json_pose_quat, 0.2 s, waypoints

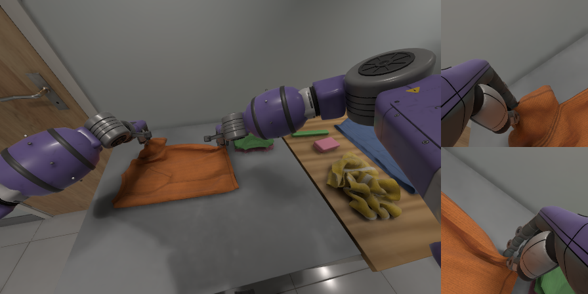R 601 -106 826, 5 0 -100, 100 -1 5, 0, tips 16 45 121, 25 55 125, 4 54 124, -13 50 122. L 635 185 869, 16 0 -99, -99 1 -16, 0, tips 11 -45 122, 17 -57 125, 3 -56 125, -13 -49 121. Base. Head -11 47. Camera 174 -16 1282, 67 -14 -73, -20 -98 0
{"right": {"position": [0.601, -0.106, 0.826], "rotation": [0.017, 0.709, 0.705, 0.019], "gripper": 0.000, "thumb": [0.016, 0.045, 0.121], "index": [0.025, 0.055, 0.125], "middle": [0.004, 0.054, 0.124], "ring": [-0.013, 0.050, 0.122]}, "left": {"position": [0.635, 0.185, 0.869], "rotation": [0.058, -0.702, 0.708, -0.058], "gripper": 0.000, "thumb": [0.011, -0.045, 0.122], "index": [0.017, -0.057, 0.125], "middle": [0.003, -0.056, 0.125], "ring": [-0.013, -0.049, 0.121]}, "base": [0.000, 0.000, 0.000], "head": [-0.200, 0.821]}

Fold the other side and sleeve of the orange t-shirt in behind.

{"right": {"position": [0.595, -0.106, 0.829], "rotation": [0.023, 0.708, 0.705, 0.026], "thumb": [0.019, 0.067, 0.110], "index": [0.020, 0.038, 0.117], "middle": [0.005, 0.046, 0.120]}, "left": {"position": [0.618, 0.185, 0.876], "rotation": [0.079, -0.700, 0.705, -0.081], "thumb": [0.019, -0.069, 0.109], "index": [0.019, -0.037, 0.117], "middle": [0.005, -0.047, 0.121]}, "head": [-0.197, 0.821]}
